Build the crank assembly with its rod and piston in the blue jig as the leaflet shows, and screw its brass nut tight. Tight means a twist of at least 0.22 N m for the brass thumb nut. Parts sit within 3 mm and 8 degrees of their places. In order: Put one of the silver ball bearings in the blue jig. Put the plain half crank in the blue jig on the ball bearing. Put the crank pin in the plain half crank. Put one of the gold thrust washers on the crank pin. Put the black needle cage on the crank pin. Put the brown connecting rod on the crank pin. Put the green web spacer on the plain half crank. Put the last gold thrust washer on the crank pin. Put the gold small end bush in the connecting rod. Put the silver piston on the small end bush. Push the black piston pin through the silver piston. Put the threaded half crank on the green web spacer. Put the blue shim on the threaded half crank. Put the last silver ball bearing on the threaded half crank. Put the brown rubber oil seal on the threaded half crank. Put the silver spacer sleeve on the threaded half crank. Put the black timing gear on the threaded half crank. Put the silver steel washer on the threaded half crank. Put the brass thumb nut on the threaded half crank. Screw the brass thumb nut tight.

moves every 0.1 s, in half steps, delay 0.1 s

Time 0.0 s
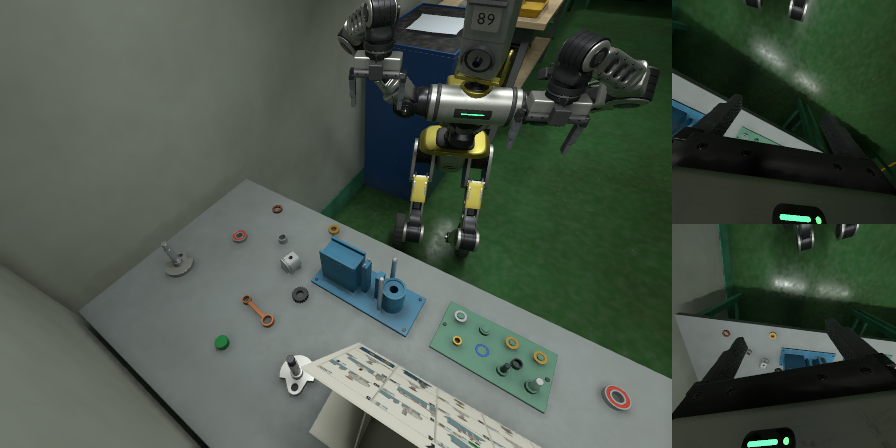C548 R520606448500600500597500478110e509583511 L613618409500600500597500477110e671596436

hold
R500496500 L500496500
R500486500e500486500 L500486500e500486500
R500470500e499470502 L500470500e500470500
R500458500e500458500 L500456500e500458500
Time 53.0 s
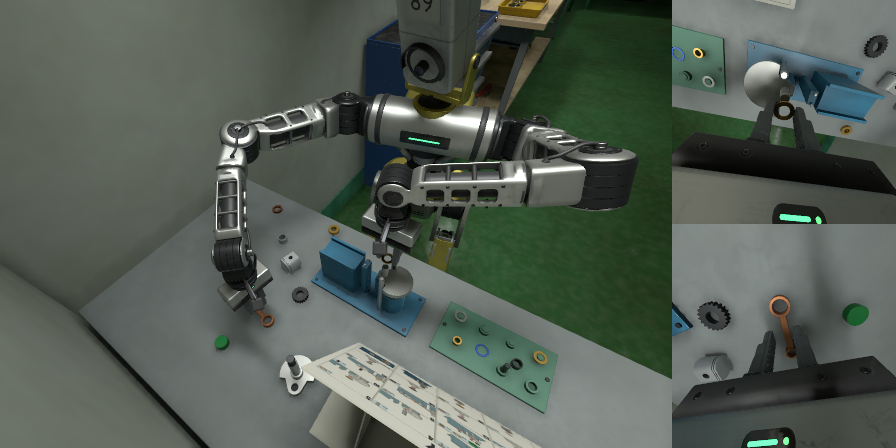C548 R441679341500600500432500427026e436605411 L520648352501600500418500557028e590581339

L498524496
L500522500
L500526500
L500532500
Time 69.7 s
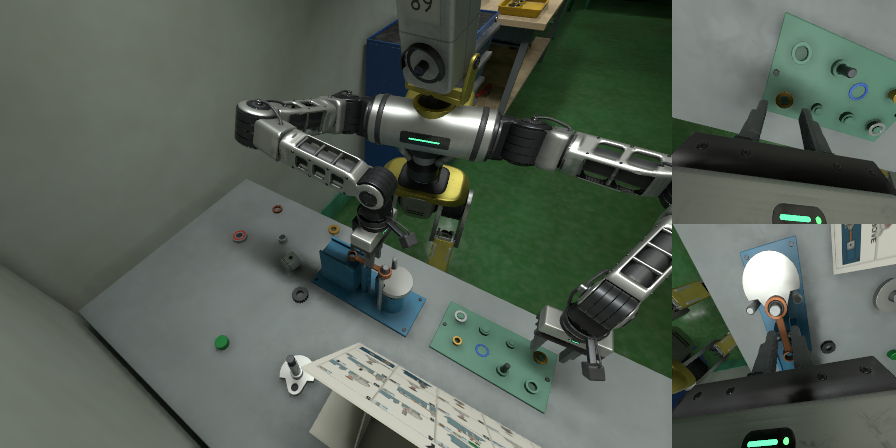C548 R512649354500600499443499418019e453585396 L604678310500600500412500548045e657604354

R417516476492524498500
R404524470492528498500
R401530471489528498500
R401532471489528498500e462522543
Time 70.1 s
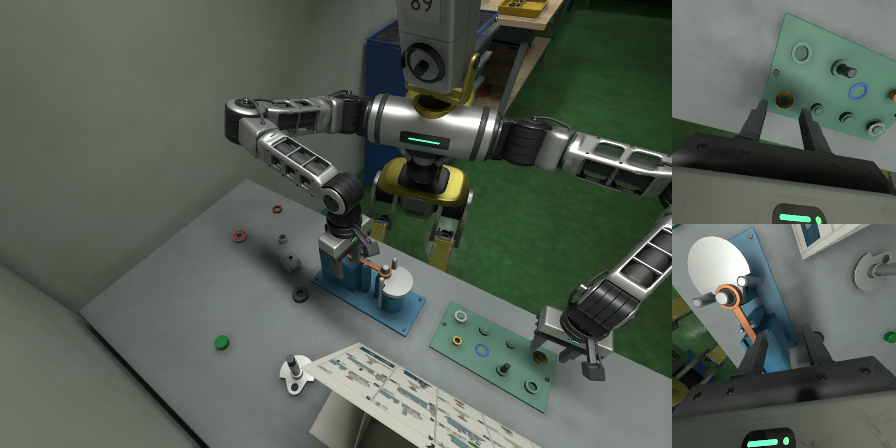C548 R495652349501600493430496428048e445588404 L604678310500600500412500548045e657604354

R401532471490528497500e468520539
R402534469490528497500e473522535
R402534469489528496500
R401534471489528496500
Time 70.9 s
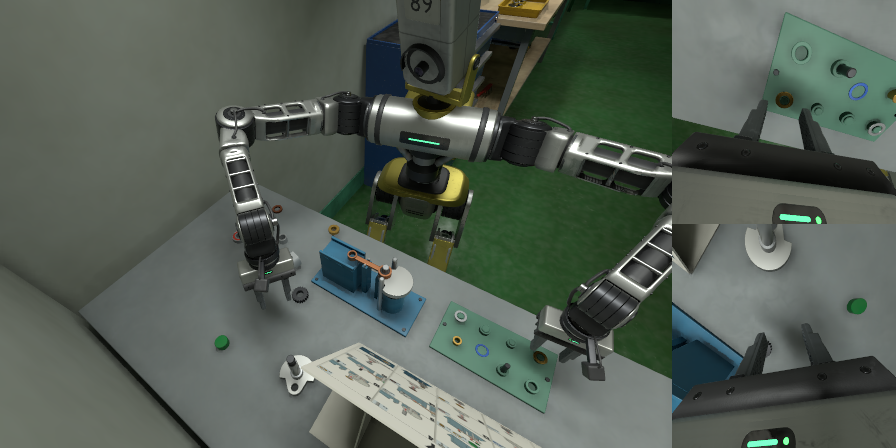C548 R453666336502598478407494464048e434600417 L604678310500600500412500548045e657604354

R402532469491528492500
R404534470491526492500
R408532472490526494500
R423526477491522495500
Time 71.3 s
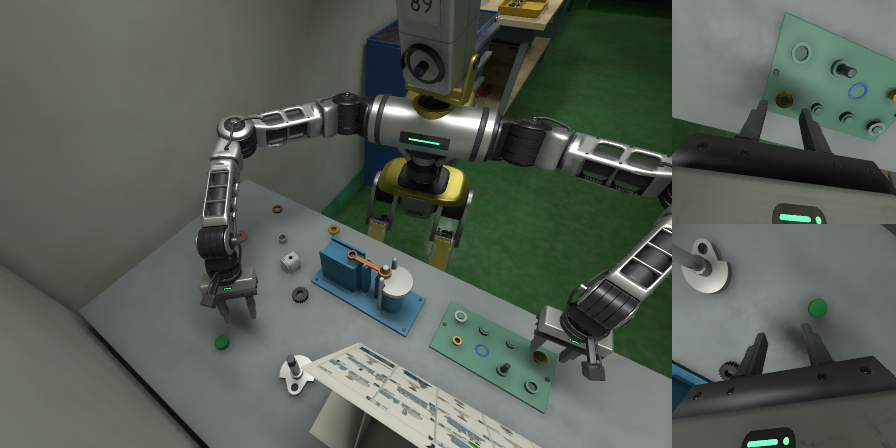C548 R432673330502596471401498484048e433606416 L604678310500600500412500548045e657604354

R447518484493516496500
R471510490
R489504496497504501500
hold
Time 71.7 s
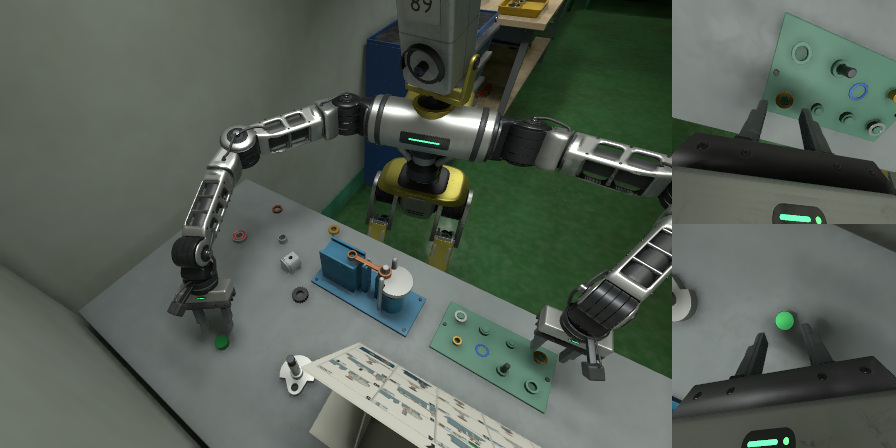C548 R420678326502594467400500496048e434611414 L604678310500600500412500548045e657604354

hold
hold
hold
R501510494
R502524488
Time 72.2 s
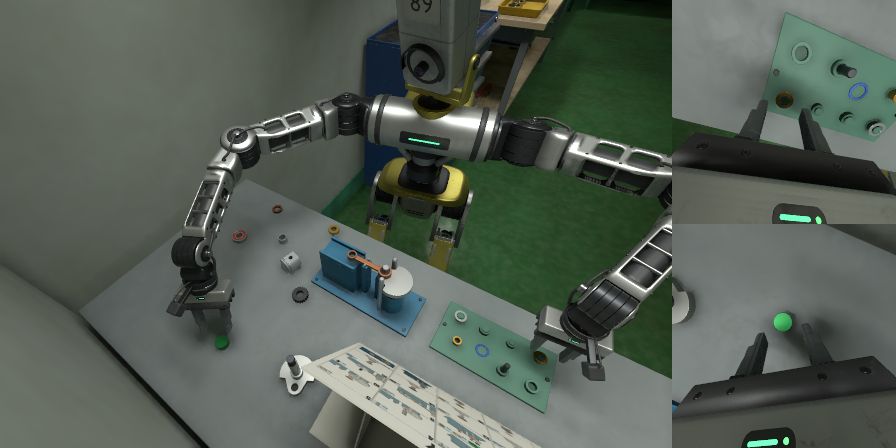C548 R419678326501594466400500497048e434611414 L604678310500600500412500548045e657604354

R503542483
R501550482
R500540484
R502524489
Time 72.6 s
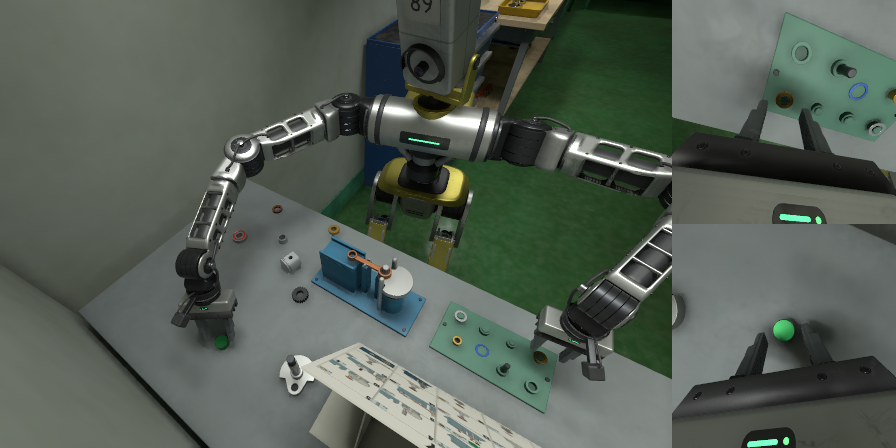C548 R420686323501594466400500497048e437615409 L604678310500600500412500548045e657604354

R500510496
hold
hold
R500500500500500500460
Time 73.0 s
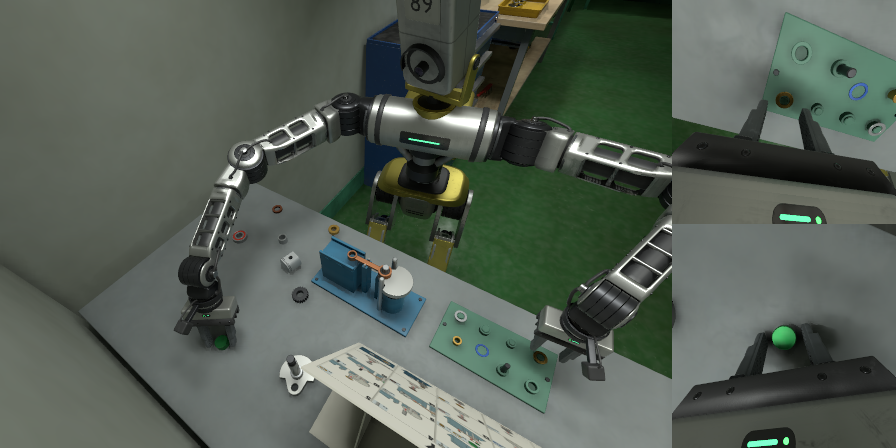C548 R420689322501594466400500497048e438617407 L604678310500600500412500548045e657604354

R500500500500500500460
R500500500500500500460
hold
R500498500
R500486500
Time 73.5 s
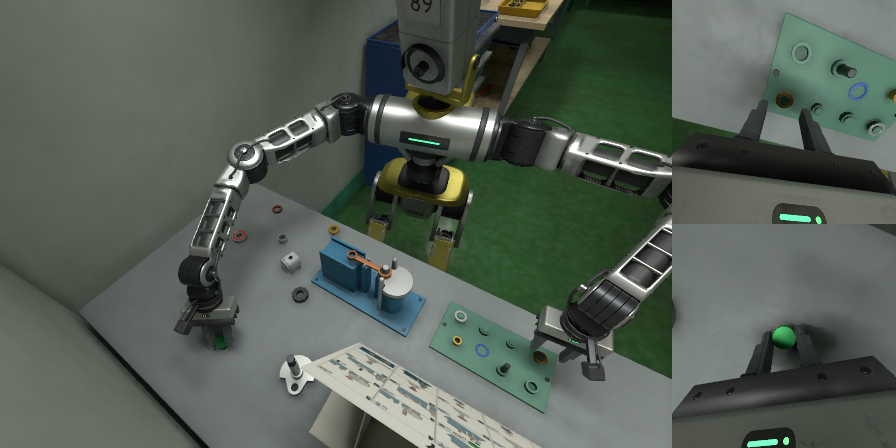C548 R420689322501594466400500497030e438617407 L604678310500600500412500548045e657604354

R502474501500498500500e496478502
R510466503500496500500
R523466504500492500500
R545468510503486499500
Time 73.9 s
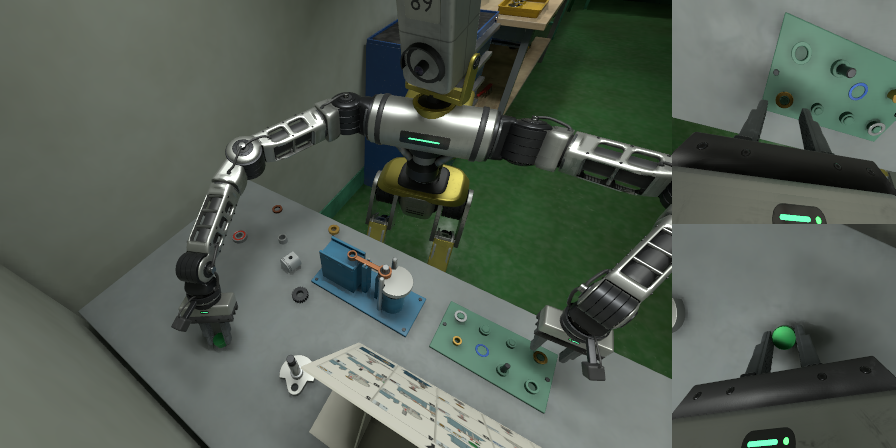C548 R420684322501594466400500496030e437614408 L604678310500600500412500548045e657604354

R567468515504478500500
R586464519503472502500
R594462521502470501500
R597460523503468499500
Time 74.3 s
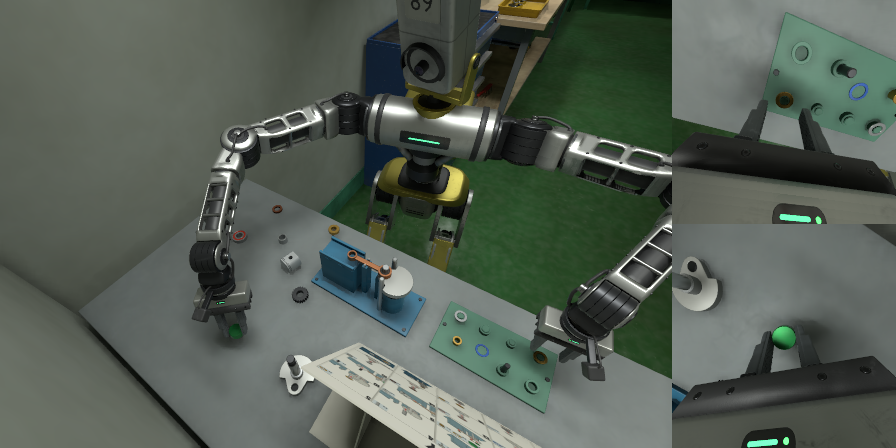C548 R434677325505595468402499481030e435608413 L604678310500600500412500548045e657604354

R595460522504468500500
R598462522504468500500
R598462522504468500500
R597460523503468499500
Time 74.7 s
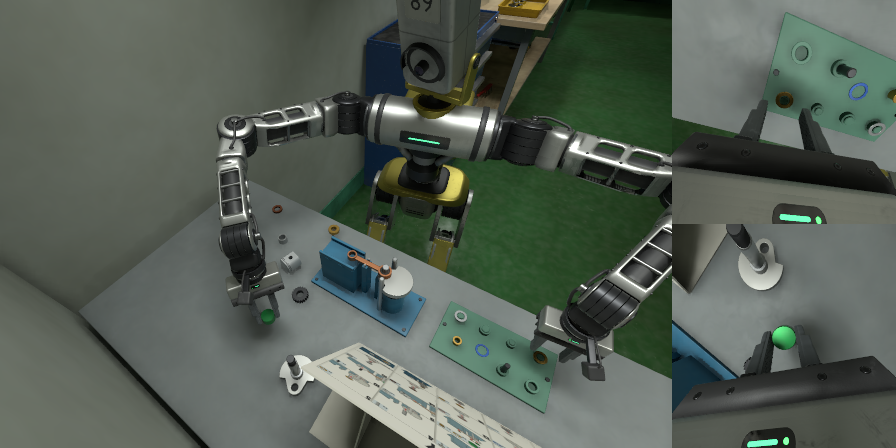C548 R454669330512595472409499459030e434603415 L604678310500600500412500548045e657604354

R595460522503468499500e511476485
R596460521501468498500e513472485
R598462522501468498500
R597462523501468498500
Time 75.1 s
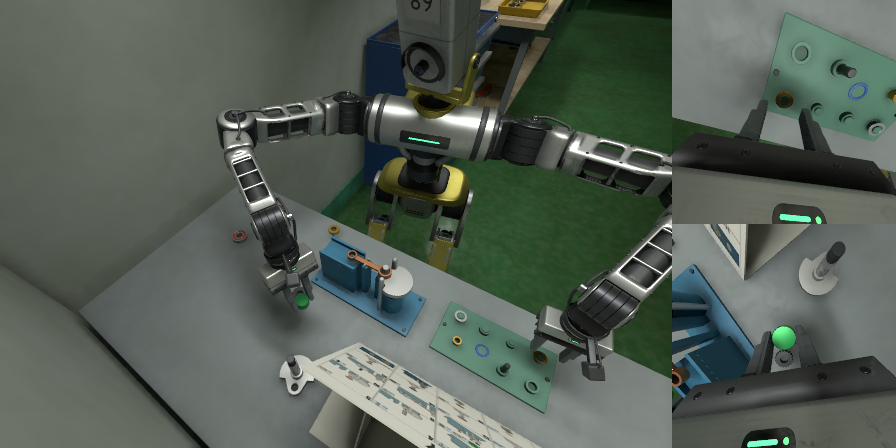C548 R475660334518596477421500438030e436598412 L604678310501600500412500548045e657604354

R595460522499468497500
R595460522499468497500
R596460521499468497500
R594466521499470497500
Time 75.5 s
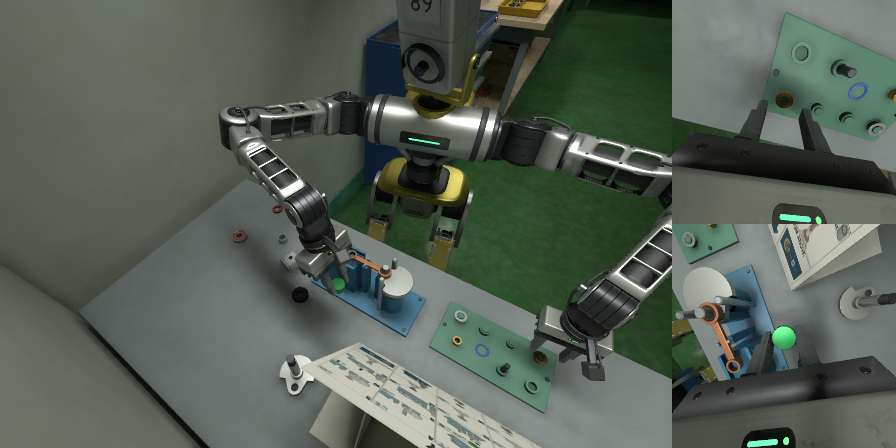C548 R496652339524595482438500422030e440594408 L604678310500600500412500548045e657604354

R589472521498470496500
R589484521499470495500
R584494518499472495500e531494467
R564500513498480496500
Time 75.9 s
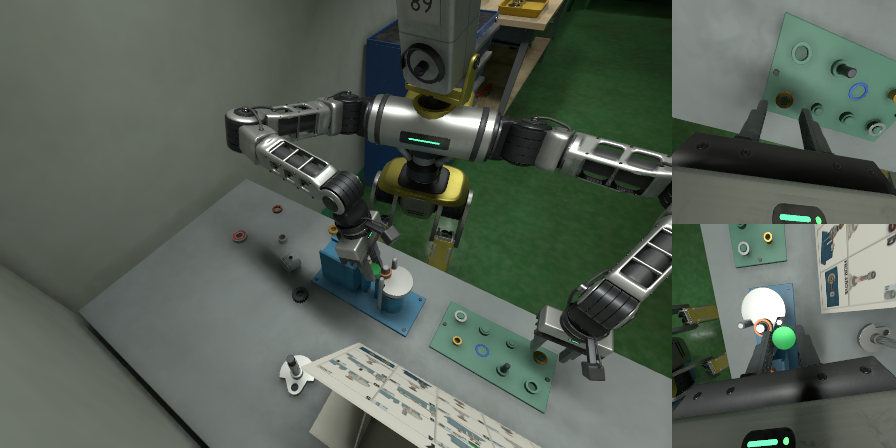C548 R515646344529595487457500410030e446592400 L604678310500600500412500548045e657604354

R538500510498488499500
R516500504
hold
R500500500
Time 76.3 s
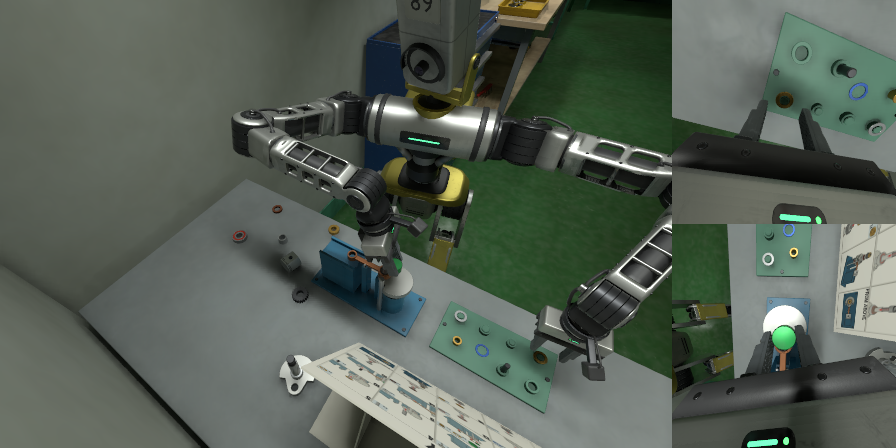C548 R525646346532594489467500406030e450591396 L604678310500600500412500548045e657604354

hold
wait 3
R506510497 L498508499
R513520494 L498518499
R518534492 L498530499
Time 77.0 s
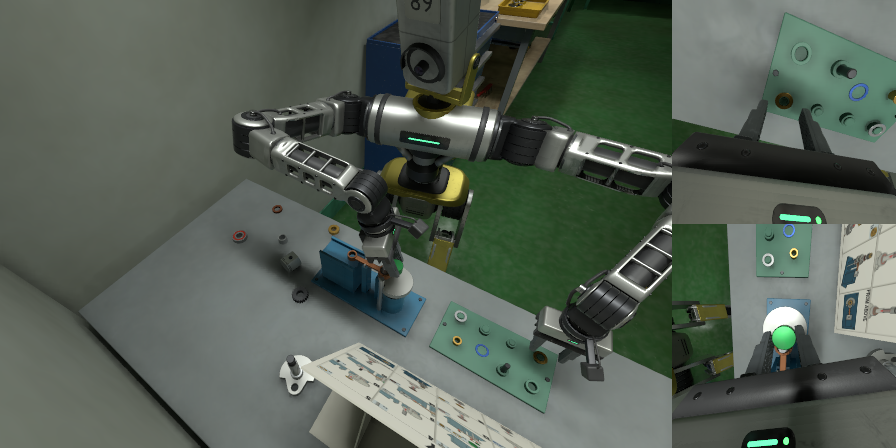C548 R526647346532594489467500406030e450591396 L603679310500600500412500548045e657604354

R517542494 L500536500
R512540495 L498530499
R504532498 L500520500
R500520500
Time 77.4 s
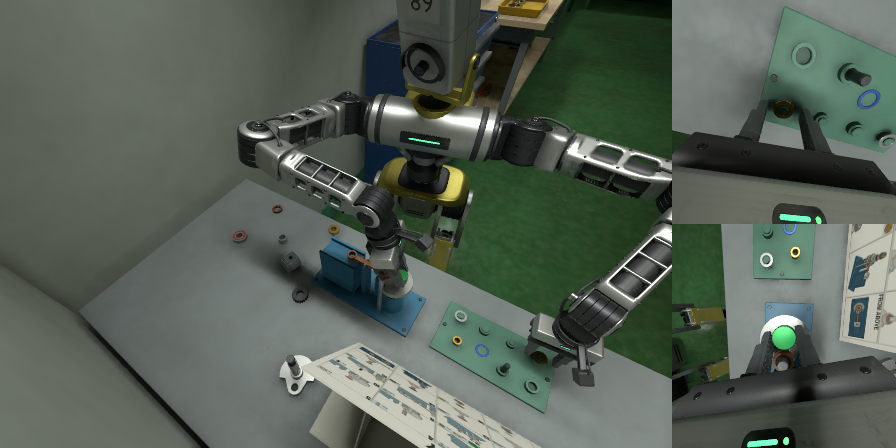C548 R529655345532594489467500406030e453595392 L603686310500600500412500548045e656605353

R500512500 L500502500
R500506500
hold
hold
